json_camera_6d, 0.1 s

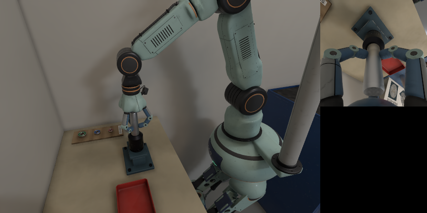R -96 79 663, 0 86 51, 57 42 -71, 24, tips 0 -20 132, 17 10 132, -17 10 132. Base. Camera 570, 0 -86 -51
{"arm": {"position": [-0.096, 0.079, 0.663], "rotation": [0.823, -0.289, 0.490, 0.569, 0.415, -0.710], "gripper": 0.024, "thumb": [0.000, -0.020, 0.132], "index": [0.017, 0.010, 0.132], "middle": [-0.017, 0.010, 0.132]}, "base": [0.000, 0.000, 0.000]}

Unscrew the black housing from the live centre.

{"arm": {"position": [-0.096, 0.078, 0.664], "rotation": [0.428, -0.459, 0.779, 0.904, 0.215, -0.370], "gripper": 0.009, "thumb": [0.000, -0.013, 0.127], "index": [0.007, 0.002, 0.125], "middle": [-0.005, 0.004, 0.124]}, "base": [0.000, 0.000, 0.000]}
